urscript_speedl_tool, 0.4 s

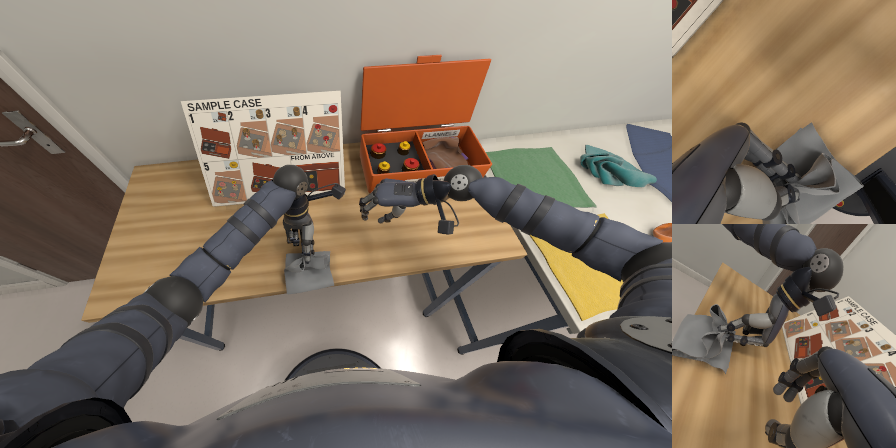R 98 561 371, -30 95 7, -93 -31 20, 27, tips 15 26 124, 23 68 125, 6 68 126, -10 40 66, -22 39 59. L -75 631 292, 6 66 -75, 5 -75 -66, 0, tips 15 -36 125, 24 -48 125, 6 -49 126, -10 -43 56, -22 -42 51. Base. Head -8 58. Camera 1526, 0 85 53, 100 0 0

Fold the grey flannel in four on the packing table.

speedl(in_tool([0.000, 0.000, 0.000, 0.00, 0.00, 0.00]), a=5) # right
rq_move(184) # right
set_thumb([0.000, 0.000, 0.000]) # right
set_index([0.000, 0.000, 0.000]) # right
set_middle([0.000, 0.000, 0.000]) # right
set_ring([0.000, 0.000, 0.000]) # right
set_little([0.000, 0.000, 0.000]) # right
speedl(in_tool([-0.002, -0.008, 0.002, -0.03, 0.01, 0.01]), a=5) # left
rq_move(255) # left
set_thumb([0.000, 0.000, 0.000]) # left
set_index([0.000, 0.000, 0.000]) # left
set_middle([0.000, 0.000, 0.000]) # left
set_ring([0.000, 0.000, 0.000]) # left
set_little([0.000, 0.000, 0.000]) # left
set_base([0.000, 0.000, 0.000])
set_head([0.00, 0.00])
